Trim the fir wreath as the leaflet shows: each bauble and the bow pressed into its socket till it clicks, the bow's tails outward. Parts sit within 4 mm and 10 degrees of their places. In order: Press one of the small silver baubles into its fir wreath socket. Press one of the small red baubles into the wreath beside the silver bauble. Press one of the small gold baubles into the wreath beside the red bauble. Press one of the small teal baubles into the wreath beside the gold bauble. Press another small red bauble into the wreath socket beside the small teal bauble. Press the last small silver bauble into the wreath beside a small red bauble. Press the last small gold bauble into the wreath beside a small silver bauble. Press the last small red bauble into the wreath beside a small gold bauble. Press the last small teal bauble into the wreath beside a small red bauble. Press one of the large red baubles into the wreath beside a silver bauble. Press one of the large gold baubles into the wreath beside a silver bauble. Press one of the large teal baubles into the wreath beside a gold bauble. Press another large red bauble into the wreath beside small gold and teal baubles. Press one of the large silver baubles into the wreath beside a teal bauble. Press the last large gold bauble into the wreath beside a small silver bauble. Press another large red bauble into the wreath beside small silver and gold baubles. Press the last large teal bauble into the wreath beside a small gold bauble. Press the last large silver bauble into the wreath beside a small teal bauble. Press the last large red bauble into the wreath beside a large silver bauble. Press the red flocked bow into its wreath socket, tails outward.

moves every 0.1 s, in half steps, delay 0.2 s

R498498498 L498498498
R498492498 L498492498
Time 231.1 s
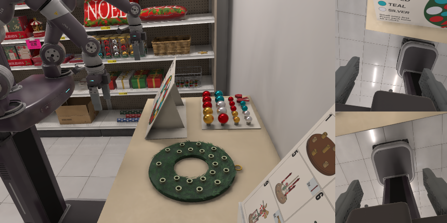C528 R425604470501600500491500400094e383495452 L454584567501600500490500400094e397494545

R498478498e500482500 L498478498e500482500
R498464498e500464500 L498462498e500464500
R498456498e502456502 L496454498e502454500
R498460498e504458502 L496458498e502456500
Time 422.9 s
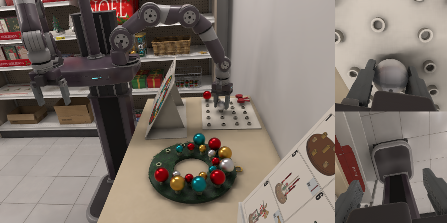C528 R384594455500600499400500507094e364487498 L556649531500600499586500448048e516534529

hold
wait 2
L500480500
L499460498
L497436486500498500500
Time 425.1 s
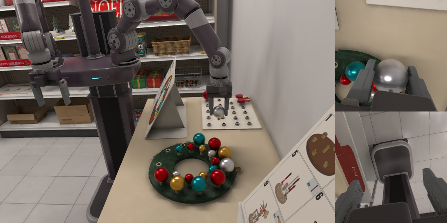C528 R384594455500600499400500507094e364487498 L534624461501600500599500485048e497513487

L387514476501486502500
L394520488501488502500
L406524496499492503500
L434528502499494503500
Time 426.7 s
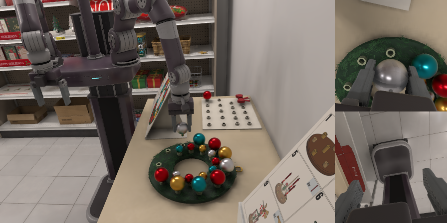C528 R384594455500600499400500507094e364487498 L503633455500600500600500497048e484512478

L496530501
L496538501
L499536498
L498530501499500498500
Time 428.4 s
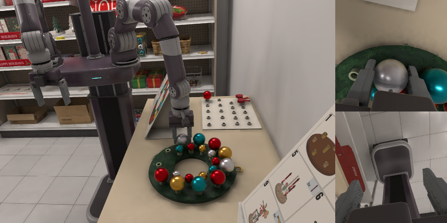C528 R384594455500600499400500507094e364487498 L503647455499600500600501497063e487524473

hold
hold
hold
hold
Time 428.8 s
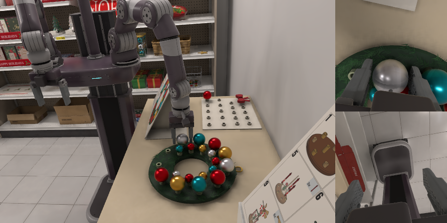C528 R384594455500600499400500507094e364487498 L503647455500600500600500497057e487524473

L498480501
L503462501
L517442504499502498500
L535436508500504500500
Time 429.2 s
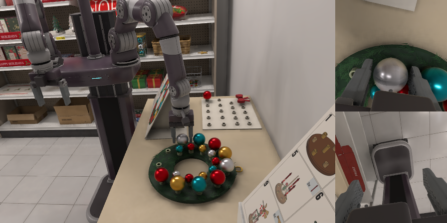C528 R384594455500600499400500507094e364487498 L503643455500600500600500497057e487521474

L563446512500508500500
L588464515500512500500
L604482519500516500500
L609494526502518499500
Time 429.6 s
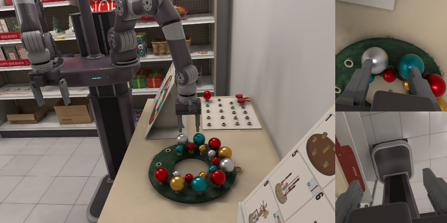C528 R384594455500600499400500507094e364487498 L515632457500600499600500492057e490515481

L606498533502520499500
L602498541499520498504
L599498549499522498500
L594498558499526498500
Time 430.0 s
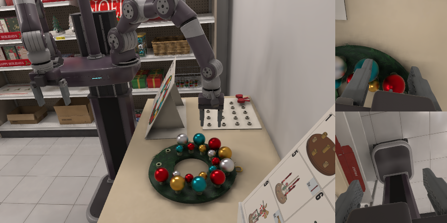C528 R384594455500600499400500507094e364487498 L540632464499600499597501476061e501520487

L586498571499528498500
L574500583499530498500
L556500594501532497500
L541498604501532497500
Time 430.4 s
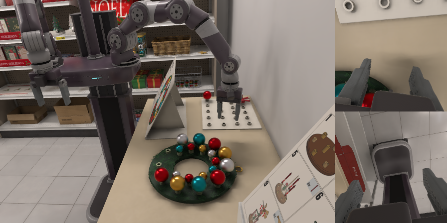C528 R384594455500600499400500507094e364487498 L557632479499600499590500457061e510526497

L522498610499532498500
L506498612500532500500
L491498613502530499500
L482498612502530499500
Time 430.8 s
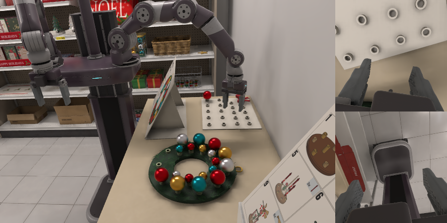C528 R384594455500600499400500507094e364487498 L562632499500600499579500439061e514525510

L475498611500528500500
L468500609500528500500
L465500608502526499500
L461500608502526499500
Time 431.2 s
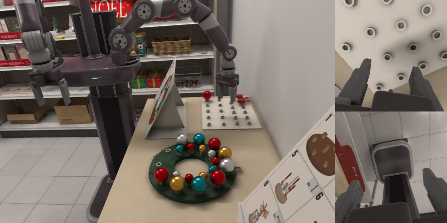C528 R384594455500600499400500507094e364487498 L557632525500600499563499422061e513521523

L460498606500526500500
L458498607501526502500
L460498606503526501500
L461502603502524499500
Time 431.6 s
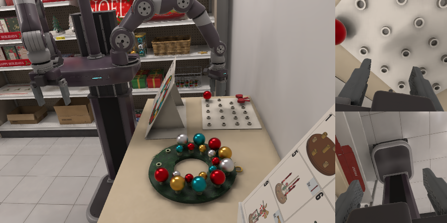C528 R384594455500600499400500507094e364487498 L549632547500600499548499412061e509519537

L466510593500522500500
L470518576501520502500
L480526549503512501500
L490528523502506499500
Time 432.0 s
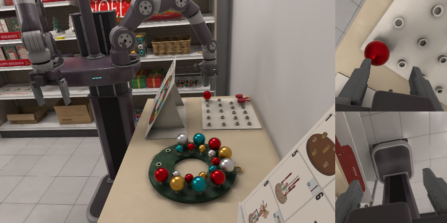C528 R384594455500600499400500507094e364487498 L544634564500600498535499406061e506520549

L494520507
L496506501
hold
hold
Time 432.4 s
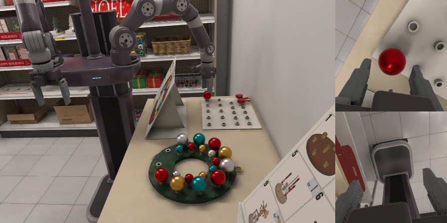C528 R385594455500600499400500507094e364487498 L542638567500600499532499405061e506524552

hold
hold
L499498498
L500498496
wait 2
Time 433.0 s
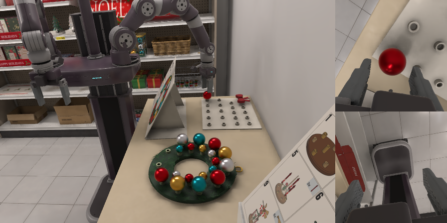C528 R384594455500600499400500507094e364487498 L543638567500600499532499405061e506523552

hold
L498514501
L500528500
L499540498
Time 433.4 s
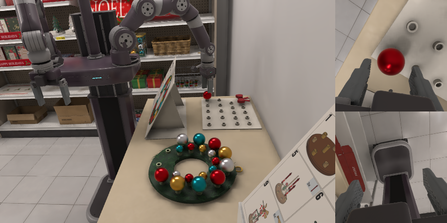C528 R384594455500600499400500507094e364487498 L543639567500600499532499405061e507524552

L499540498
L497532499
L497520499
L497508499
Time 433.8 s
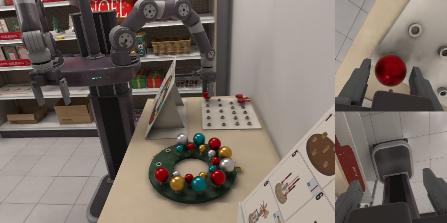C528 R385594455500600499400500507094e364487498 L543647567500600499532499405061e509531553

hold
hold
L498498501500500500460
L498498501500500500460
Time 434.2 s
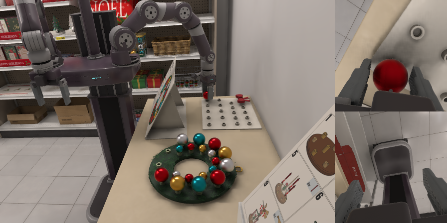C528 R384594455500600499400500507094e364487498 L543649567500600499532499405061e509532553

L497498499500500500460
L497498499500500500490
L499498498500500500490
L500498500502500499490
hold
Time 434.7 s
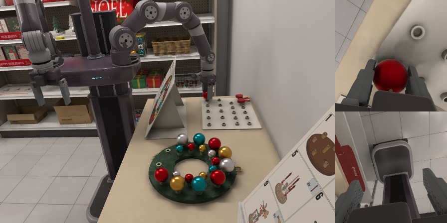C528 R384594455500600499400500507094e364487498 L543649567500600499532499405048e509532553

L497498499500500500500
hold
hold
hold
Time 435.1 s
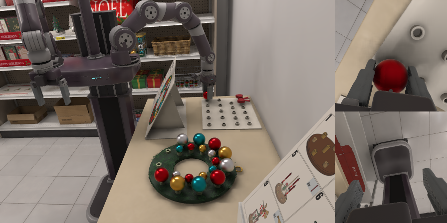C528 R384594455500600499400500507094e364487498 L543649567500600500532500405048e509532552

L497482499
L499462496
L501440487500502500500
L503428469500504500500
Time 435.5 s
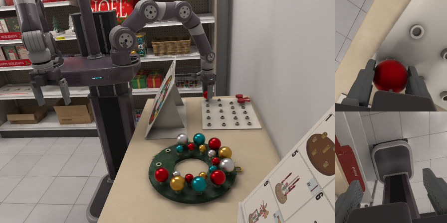C528 R385594455500600499400500507094e364487498 L543645567500600500532500405048e508529552

L509430441500506500500
L513440418498508501500
L517454401498512501500
L521466395498512501500
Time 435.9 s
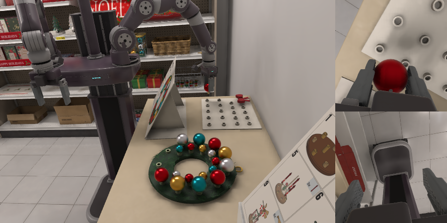C528 R384594455500600499400500507094e364487498 L545632556501600500528500404048e506518544

L521478391500512500500
L520484389500512500500
L519488389498512501500
L519492389498512501500
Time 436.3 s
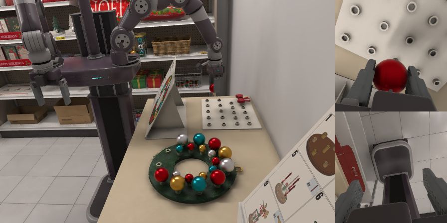C528 R384594455500600499400500507094e364487498 L549627534500600501520501402048e507514529

L516496388498514501500
L513498387497514499500
L510498389497514499500
L505498386497514499500
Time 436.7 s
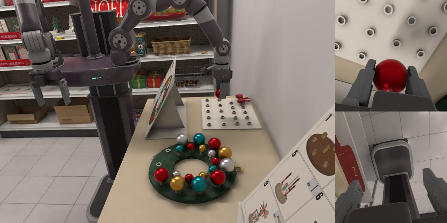C528 R384594455500600499400500507094e364487498 L553626511500600500511500401048e509515516

L496498387500514500500
L488500389500514500500
L474500392497514499500
L464498394497514499500
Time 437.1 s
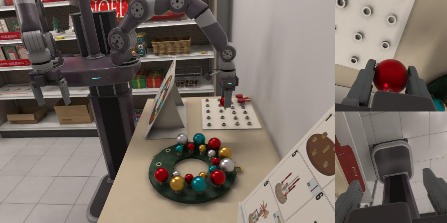C528 R384594455500600499400500507094e364487498 L552626484500600501500501400048e508518502

L448498400497516499500
L434498410498516501500
L422498421498514501500
L411500432498514501500
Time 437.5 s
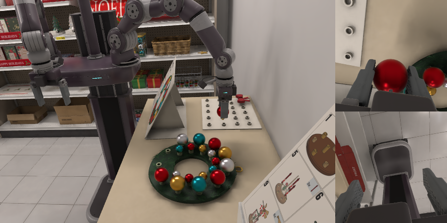C528 R384594455500600499400500507094e364487498 L543626466501600500490500400048e502517490

L403500444498512501500
L396502455501512502500
L391504464501512502500
L389506471499510503500
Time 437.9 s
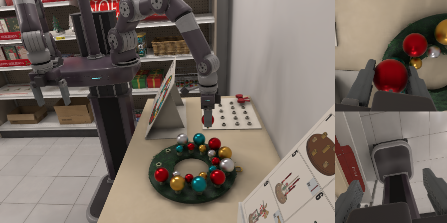C528 R384594455500600499400500507094e364487498 L524626454501600500482500402048e492513482

L389506480498508501500
L389508486498508501500
L399512490501508502500
L413516493501506502500
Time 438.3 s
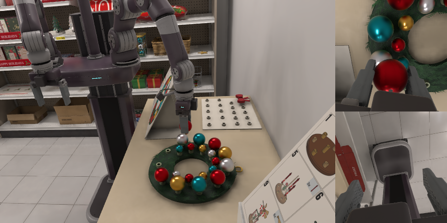C528 R384594455500600499400500507094e364487498 L498628448501600500475500403048e480510476

L440520496
L464520501498502501500
L484514502
hold
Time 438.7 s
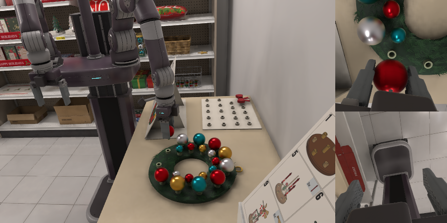C528 R384594455500600499400500507094e364487498 L488632447500600500472500404048e474511472

hold
L497498503
L497500503
L498514501
L498528501
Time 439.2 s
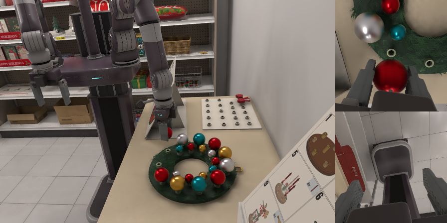C528 R384594455500600499400500507094e364487498 L487633447500600499472500404048e473512472

L498538501
L500536500
L498530501
L499524503
